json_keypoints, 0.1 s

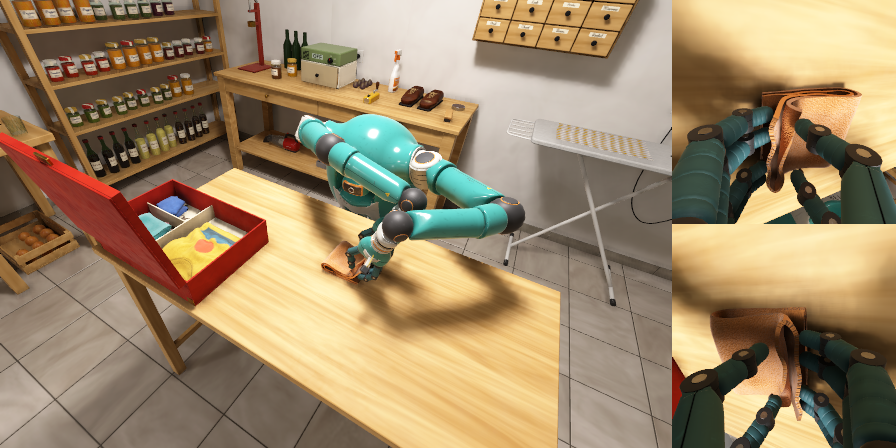R 411 190 43, 8 -37 -92, 4 93 -37, 29, tips 0 -23 145, 12 22 147, -12 22 146. L 486 191 43, -8 -38 -92, 5 -92 38, 20, tips 0 19 145, 12 -18 147, -12 -18 147. Base. Camera 1073 424 714, -69 -37 -63, -51 86 5
{"right": {"points": [401.4, 235.1, 153.8, 409.7, 167.7, 51.9, 411.8, 212.8, 33.8], "thumb": [0.0, -23.5, 145.4], "index": [11.5, 22.4, 146.6], "middle": [-11.5, 22.1, 146.3]}, "left": {"points": [495.1, 237.2, 153.7, 486.5, 172.7, 50.9, 484.6, 209.6, 35.6], "thumb": [0.0, 19.1, 145.4], "index": [11.5, -18.2, 146.6], "middle": [-11.5, -18.0, 146.9]}, "base": [0.0, 0.0, 0.000]}

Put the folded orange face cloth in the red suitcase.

{"right": {"points": [400.4, 244.7, 154.2, 409.9, 181.2, 49.9, 411.6, 227.3, 33.5], "thumb": [0.0, -23.7, 145.1], "index": [11.5, 22.8, 146.4], "middle": [-11.5, 21.9, 146.3]}, "left": {"points": [495.5, 246.3, 154.4, 486.2, 186.7, 48.8, 484.7, 223.7, 35.4], "thumb": [0.0, 19.4, 145.3], "index": [11.5, -18.0, 146.6]}, "base": [0.0, -0.1, 0.000]}
